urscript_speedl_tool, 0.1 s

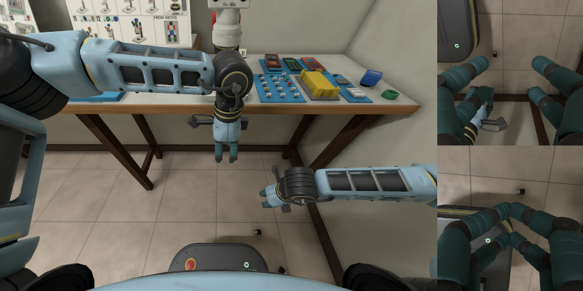R 191 544 191, -2 98 17, 100 0 9, 0, tips 19 -4 129, 19 6 129, -19 4 130, -19 -5 130. L 17 339 264, -2 100 2, -1 -2 100, 42, tips 19 29 131, 19 -29 131, -19 -29 131, -19 29 131. Base. Head 0 50. Camera 1065, 0 77 64, 100 0 0

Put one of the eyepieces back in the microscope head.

speedl(in_tool([0.000, 0.000, 0.000, 0.00, 0.00, 0.00]), a=5) # right
rq_move(255) # right
set_thumb([0.000, -0.063, 0.045]) # right
set_index([0.000, 0.075, 0.077]) # right
set_middle([0.000, 0.075, 0.078]) # right
set_ring([0.000, -0.076, 0.082]) # right
speedl(in_tool([0.017, -0.042, 0.252, 0.04, 0.00, -0.81]), a=5) # left
rq_move(160) # left
set_thumb([0.000, 0.000, 0.000]) # left
set_index([0.000, 0.000, 0.000]) # left
set_middle([0.000, 0.000, 0.000]) # left
set_ring([0.000, 0.000, 0.000]) # left
set_base([0.000, 0.000, 0.00])
set_head([0.00, 0.00])
